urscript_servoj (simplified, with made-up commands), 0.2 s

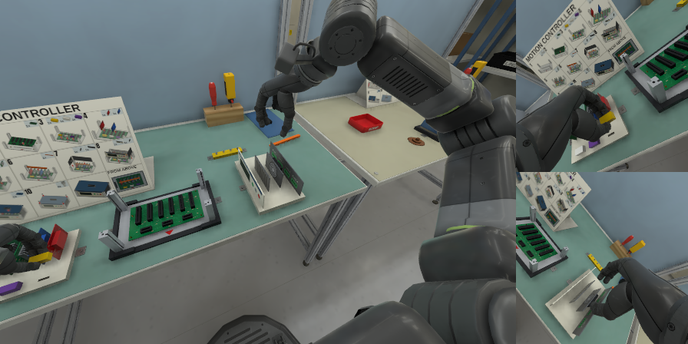R joints 107 60 -70 116 87 -85 37, 440 -219 272, 0 0 -100, 94 34 0, 46, tips 15 16 124, 24 77 125, 6 78 125, -10 40 66, -21 40 60. L joints 80 87 -79 132 55 -62 55, 412 334 90, 9 0 -100, -100 -1 -9, 11, tips 15 -32 124, 23 -58 125, 7 -58 125, -10 -43 56, -22 -42 51. Torso joints 270. Base. Camera 97 -31 503, 65 -29 -70, -38 -92 2
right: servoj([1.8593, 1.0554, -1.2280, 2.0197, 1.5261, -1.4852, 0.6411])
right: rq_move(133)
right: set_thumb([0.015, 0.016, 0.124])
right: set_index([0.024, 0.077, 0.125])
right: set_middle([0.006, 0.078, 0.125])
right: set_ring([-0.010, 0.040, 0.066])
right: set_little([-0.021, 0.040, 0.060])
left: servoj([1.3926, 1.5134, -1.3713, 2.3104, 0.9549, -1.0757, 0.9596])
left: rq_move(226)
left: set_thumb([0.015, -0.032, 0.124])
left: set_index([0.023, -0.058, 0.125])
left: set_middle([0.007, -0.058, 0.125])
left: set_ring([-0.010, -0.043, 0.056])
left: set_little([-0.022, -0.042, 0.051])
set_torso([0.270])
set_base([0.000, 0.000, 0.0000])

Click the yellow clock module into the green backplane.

right: servoj([1.8527, 1.0579, -1.2311, 2.0224, 1.5221, -1.4791, 0.6411])
right: rq_move(134)
right: set_thumb([0.015, 0.017, 0.124])
left: servoj([1.5104, 1.3217, -1.3770, 2.3175, 1.0018, -1.2855, 1.0653])
left: rq_move(254)
left: set_thumb([0.016, -0.048, 0.119])
left: set_index([0.022, -0.051, 0.122])
left: set_middle([0.006, -0.049, 0.121])
left: set_ring([-0.010, -0.042, 0.056])
left: set_little([-0.021, -0.041, 0.051])
set_torso([0.272])
set_base([0.000, 0.000, -0.0001])
